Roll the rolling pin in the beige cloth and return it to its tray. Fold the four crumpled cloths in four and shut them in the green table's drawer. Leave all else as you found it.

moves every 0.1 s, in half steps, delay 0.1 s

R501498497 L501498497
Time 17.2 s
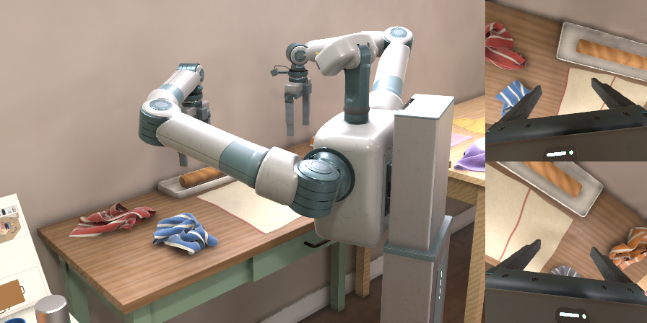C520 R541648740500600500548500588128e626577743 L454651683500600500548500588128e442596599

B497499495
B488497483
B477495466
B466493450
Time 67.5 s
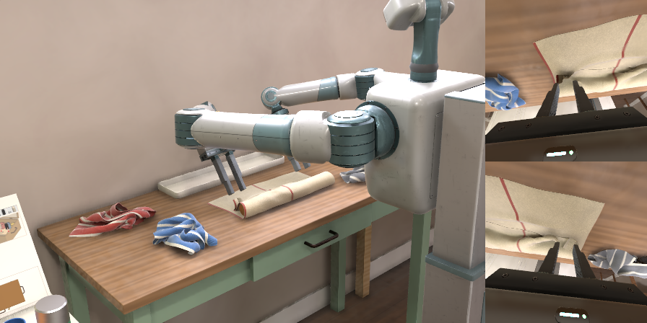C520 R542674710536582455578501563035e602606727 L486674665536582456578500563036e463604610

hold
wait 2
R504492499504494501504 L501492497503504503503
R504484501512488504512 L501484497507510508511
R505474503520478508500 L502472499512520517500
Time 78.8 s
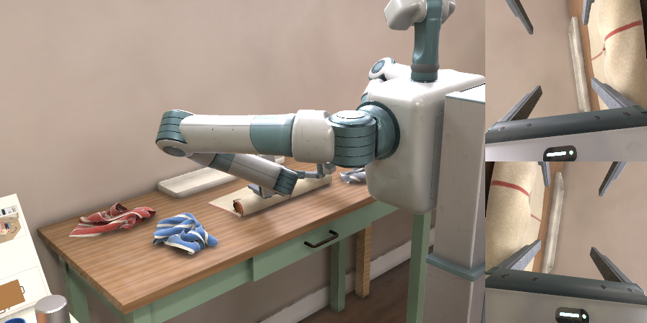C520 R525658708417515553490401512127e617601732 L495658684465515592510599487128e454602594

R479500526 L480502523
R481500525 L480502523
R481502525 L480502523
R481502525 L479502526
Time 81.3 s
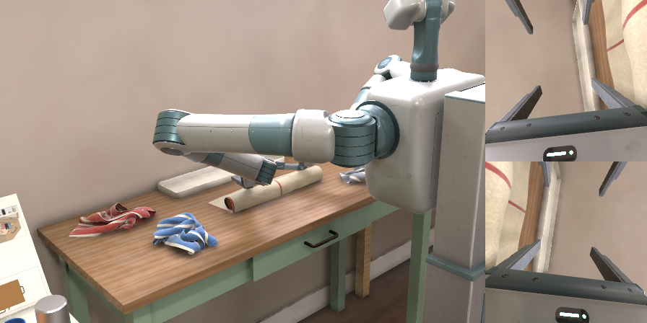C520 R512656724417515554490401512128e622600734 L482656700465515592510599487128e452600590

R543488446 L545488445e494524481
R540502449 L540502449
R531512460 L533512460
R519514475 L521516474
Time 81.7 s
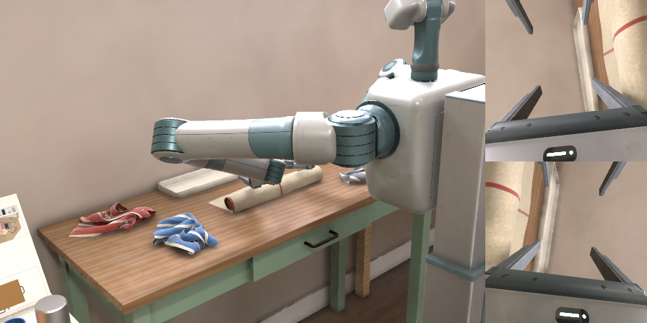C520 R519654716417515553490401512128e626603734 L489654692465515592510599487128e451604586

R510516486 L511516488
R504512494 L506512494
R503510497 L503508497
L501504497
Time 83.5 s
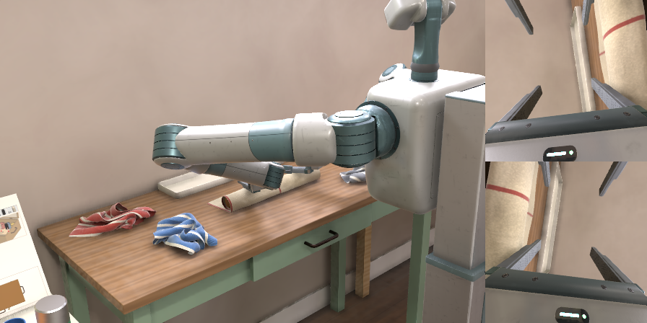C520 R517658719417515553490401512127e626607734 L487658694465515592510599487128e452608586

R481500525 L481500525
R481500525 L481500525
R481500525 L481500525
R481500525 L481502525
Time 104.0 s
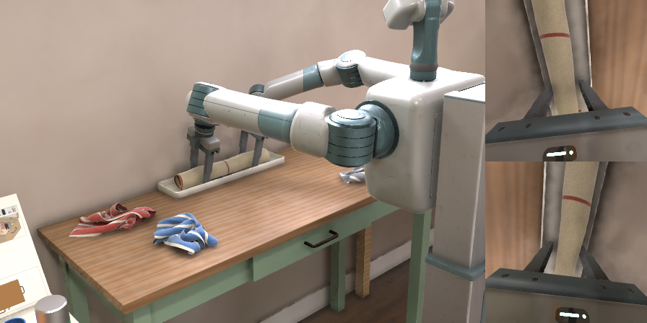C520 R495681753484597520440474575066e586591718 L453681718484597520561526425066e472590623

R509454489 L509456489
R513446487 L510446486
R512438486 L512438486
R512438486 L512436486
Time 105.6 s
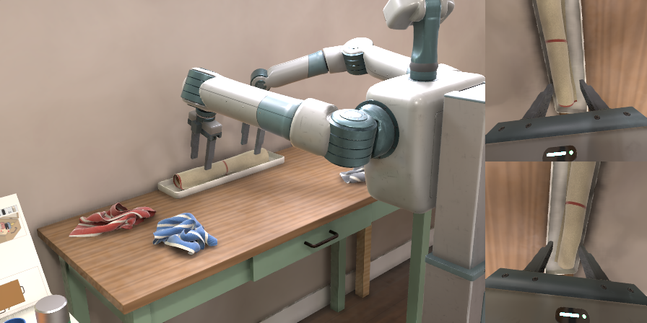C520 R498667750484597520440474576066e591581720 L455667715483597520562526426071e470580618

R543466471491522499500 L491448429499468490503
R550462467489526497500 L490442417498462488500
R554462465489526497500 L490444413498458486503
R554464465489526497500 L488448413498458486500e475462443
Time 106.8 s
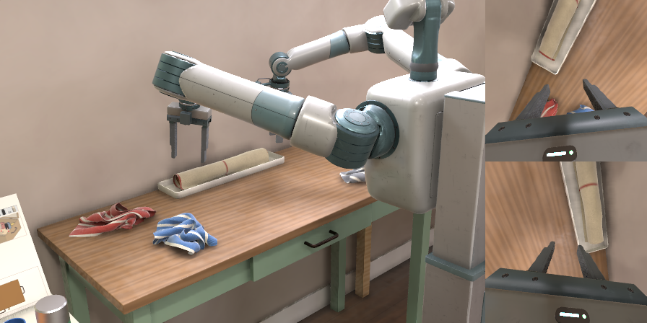C520 R522654735493599510474488596057e608565725 L448650677491599509597511480085e457564588

R556478460495518497500e534474501 L485486416496456495504e488486445
R556478459494518496500e532474500 L485488416496458495500e490486442
R555480457494518496497e532480502 L485490416498458494503e489488440
R555482457494518496500e532482502 L485490416498456494500
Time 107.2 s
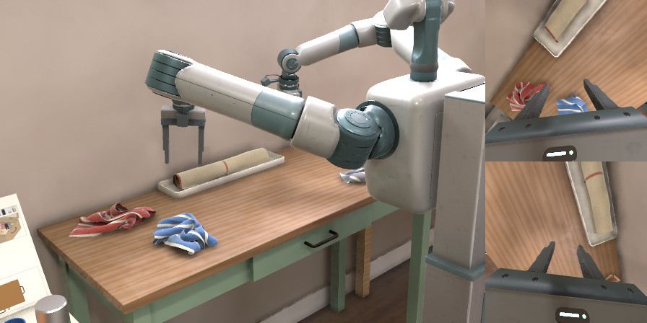C520 R530650729495600508483491598056e615560725 L446648664492600506600508504092e455562578

R555484455495518497500e532482502 L485492416498456492500
R555484455493518498500e534482501 L483492417496456493500e484518438
R556486452493518498497 L483492417496458493504e483526436
R554486453492518496500 L484494419496458495500
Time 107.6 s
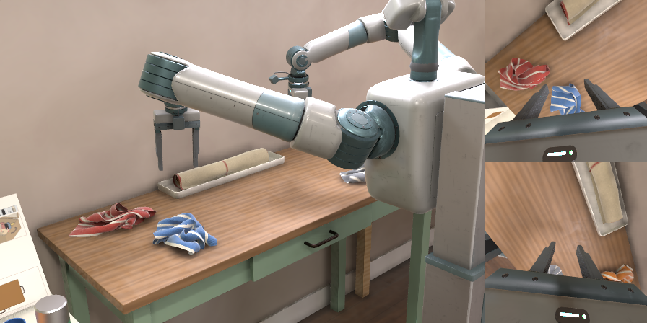C520 R539648722497600505493494600051e622556726 L443647651495600503596504528096e453561566

R555488450494518496500 L484494419496458495503
R555490450494518496500 L484494419496456495500
R555492450495518497500 L485496421496458495500
R547494457495516497500 L486496431498464494500
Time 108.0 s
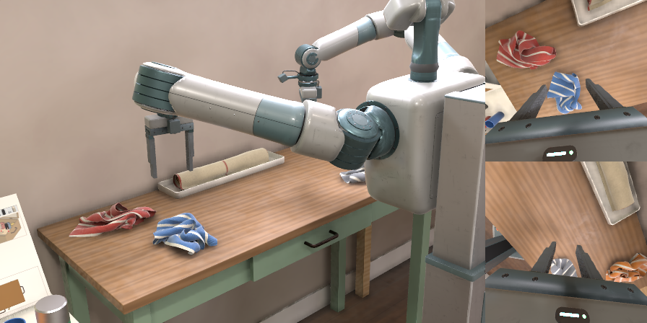C520 R547646715499600503503497600051e628553725 L440646638498600501587502550099e451564555

R537494467495512497500 L489496447499472496500e493526454
R525496479 L493498466499482498500e494524475
Le495518491
hold
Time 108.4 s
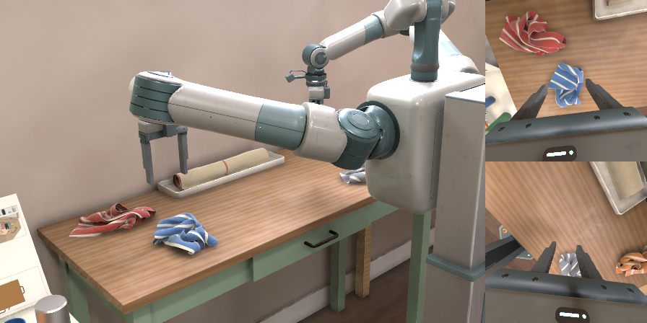C520 R553646709500600500510500600051e632552726 L438646629500600500578500563099e450567546

L504496499
hold
hold
hold
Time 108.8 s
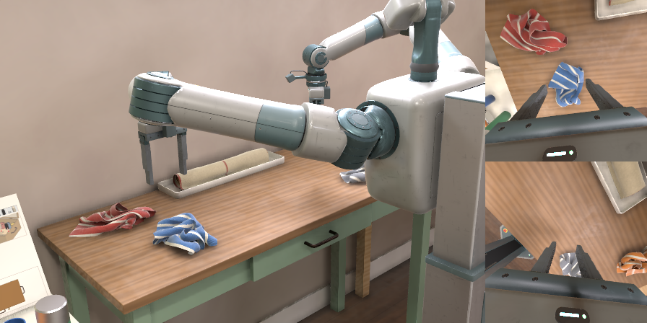C520 R553646709501600500510500600051e632552726 L438646629500600500577500563099e450568545

hold
R501500502
hold
hold
hold
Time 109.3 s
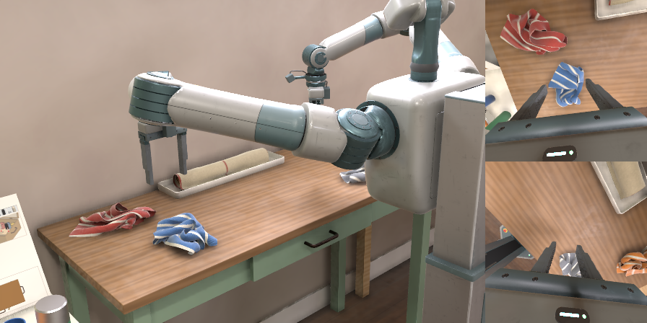C520 R553646710501600500510500600051e632552726 L438646629500600500577500563099e450568545

hold
L500504500500492500497
L497512499500484500490
L495522497500472500500
L493530498500464500493
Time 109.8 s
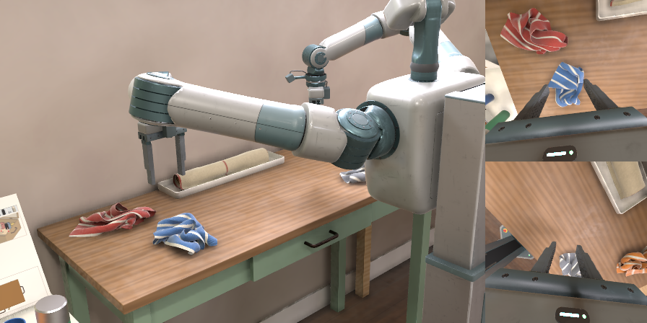C520 R553646710501600500510500600051e632552726 L438647629500600500575500566089e450568545

L491534497500458500500
L491536497500454500493
L491536497500454500500
L491538497500454500493
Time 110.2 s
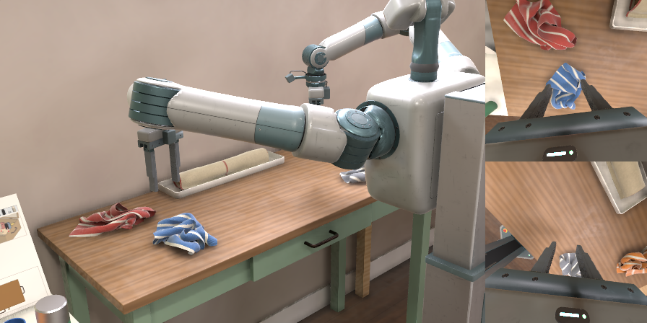C520 R553646710501600500510500600051e632552726 L436652629500600499560500580075e449570546

L491538497500454500500
L489538497501454502493
L491538497501454502500
L489536499501454502492
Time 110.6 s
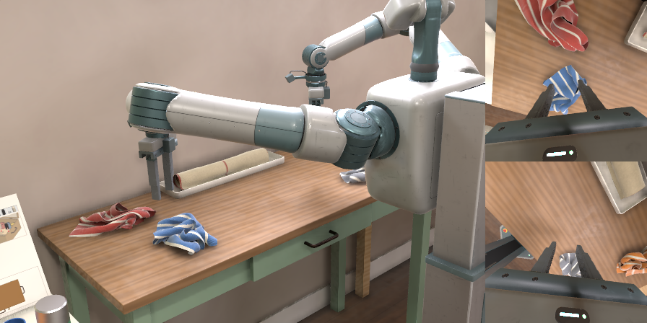C520 R553646710501600500510500600051e632552726 L434659628500600499537501593061e449573546

L491536497502454499500
L491536499502456499497
L493532498502462499500
L493524498500470500500
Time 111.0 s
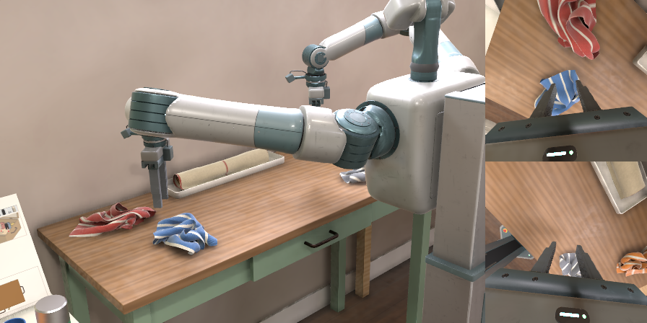C520 R553646710501600500510500600051e632552726 L432665628500600500512500599050e448576547

hold
L500504500500490500500
hold
hold
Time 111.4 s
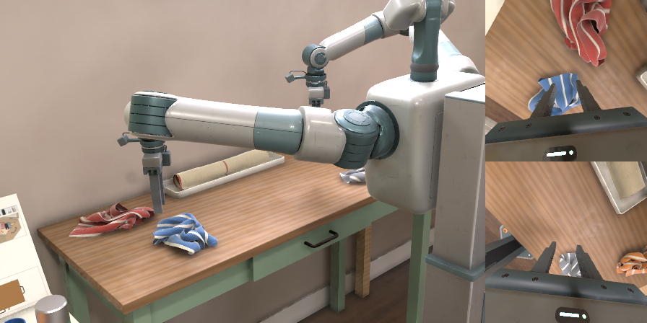C520 R553646710501600500510500600051e632552726 L431668628501600500499500600050e448577547

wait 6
L504510499
L503522497
L502542493501500502500
L501554491
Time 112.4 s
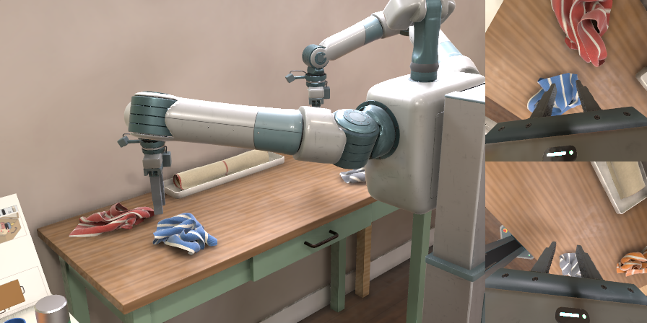C520 R553646710501600500510500600051e632552726 L431670628501600500498500600050e448578547

L501564489
L503566489
L503558491
L504546492
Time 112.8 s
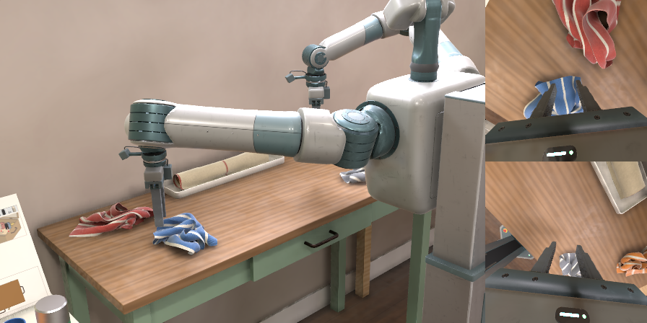C520 R553646710501600500510500600051e632552726 L431679626500600500498500600050e447582547

L503526495501500502497
L501512497499500503508
hold
hold
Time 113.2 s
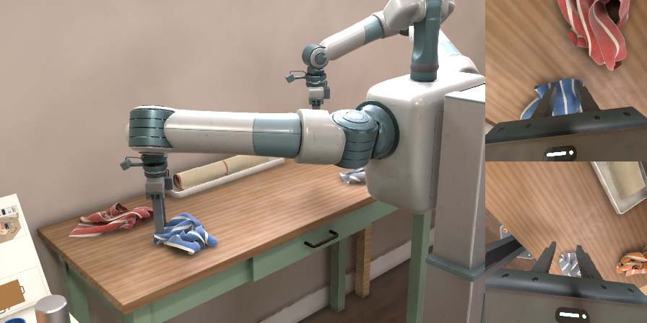C520 R553646710501600500510500600051e632552726 L431685625499600500498500600048e446585548

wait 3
L504498499
L504500499
L504502499
L502502499
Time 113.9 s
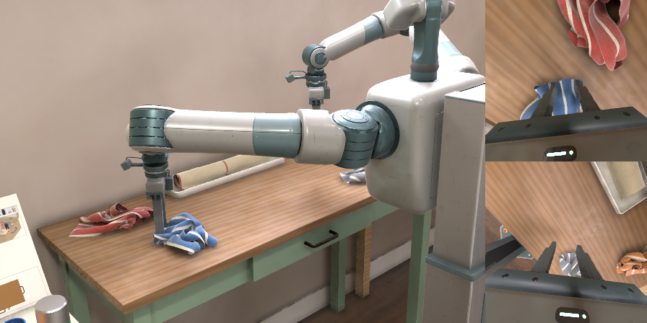C520 R553646710501600500510500600051e632552726 L431686625499600500498500600048e446585548

L502502499
L502502499
L502502499500500500490
L502502499500500500490
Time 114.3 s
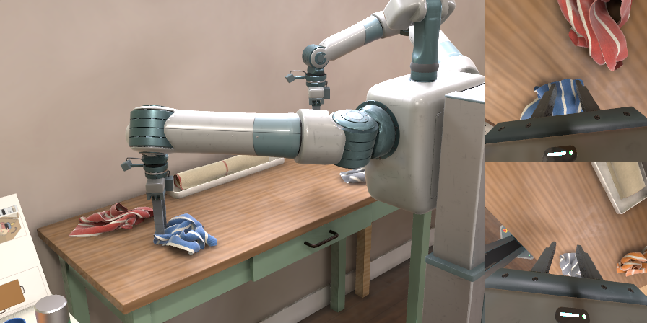C520 R553646710501600500510500600051e632552726 L431686625499600500498500600048e446585548

hold
hold
L502502499502500499493
hold
L502504499
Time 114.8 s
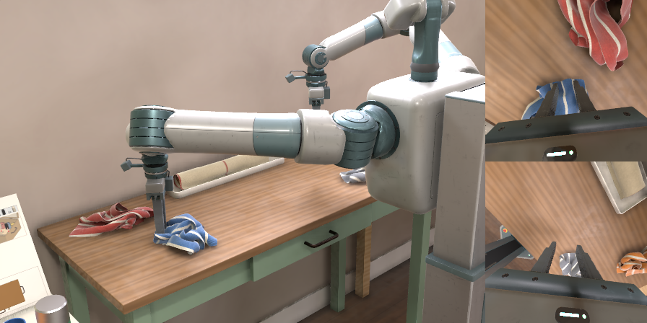C520 R553646710501600500510500600051e632552726 L431686625499600499498501600031e446586548

hold
L502502499501500502492
hold
hold
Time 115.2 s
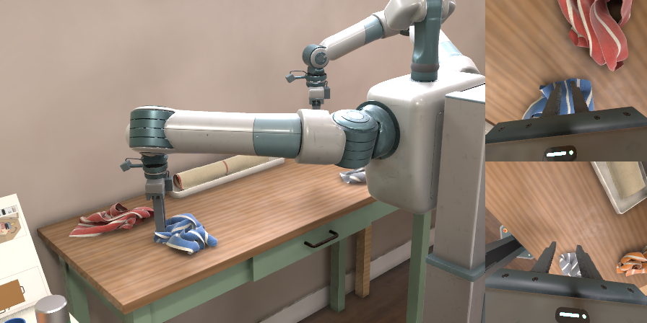C520 R553646710501600500510500600051e632552726 L431686625500600500498500600024e446586548

L502504499
L502504499502500499492
hold
hold
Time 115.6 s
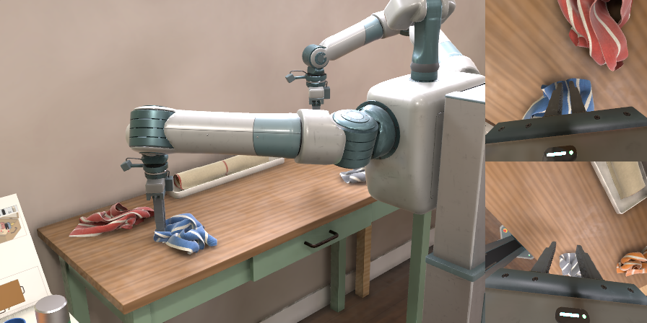C520 R553646710501600500510500600051e632552726 L431686625499600500498500600016e446586548

hold
L502502499500500500492
hold
L504504499
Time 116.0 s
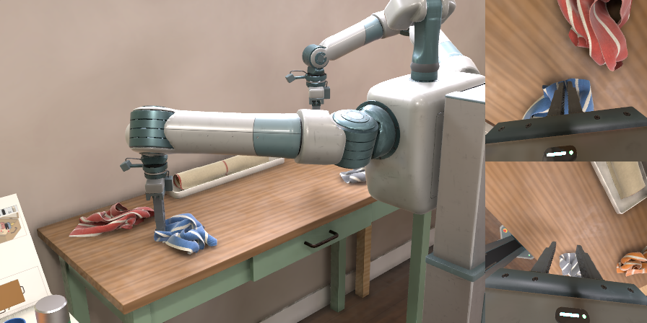C520 R553646710501600500510500600051e632552726 L431686626500600500498500600008e446586548

hold
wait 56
R502496499e497494499 L504500499
R502486499e497484499 L504490499e499490504
R502470499e497468499 L504474499e499474504
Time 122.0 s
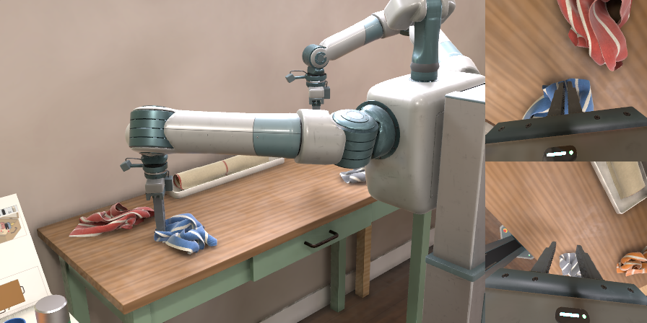C520 R553646710501600500510500600051e632552726 L431686626500600500498500600008e446586548

R504452499e498456501 L501454497e499458504
R504436499e500446500 L502436499e499444504
R504430499e500442500 L502428499e501440504
R504434499e498444501 L504432499e499442504
